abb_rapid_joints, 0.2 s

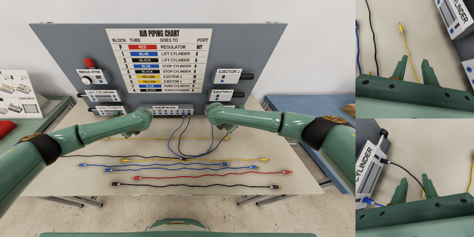R joints 77 33 -95 91 80 -123 -12, 546 -278 895, 32 -59 -74, -88 -47 -1, 34. L joints 64 32 -81 95 82 -141 -3, 517 269 891, 29 61 -74, 90 -43 0, 34. Torso joints 350. Base. Head 0 47. Camera 142 0 1385, 68 0 -73, 0 -100 0
T_ROB_R: MoveAbsJ [76.7,32.5,-95.0,90.8,80.4,-122.7,-12.0], vmax, fine, tool0;
T_ROB_R: g_MoveTo 34.2;
T_ROB_L: MoveAbsJ [64.4,32.0,-80.6,95.2,82.2,-141.2,-3.2], vmax, fine, tool0;
T_ROB_L: g_MoveTo 34.0;
Set_torso [349.5];
Set_base [0.0,0.0,0.0];
Set_head [0.1,47.1];

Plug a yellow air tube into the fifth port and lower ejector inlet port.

T_ROB_R: MoveAbsJ [76.1,28.7,-95.1,85.1,87.2,-128.0,-2.0], vmax, fine, tool0;
T_ROB_L: MoveAbsJ [64.2,36.5,-78.6,92.0,83.4,-139.4,-2.3], vmax, fine, tool0;
Set_base [0.2,0.0,0.0];
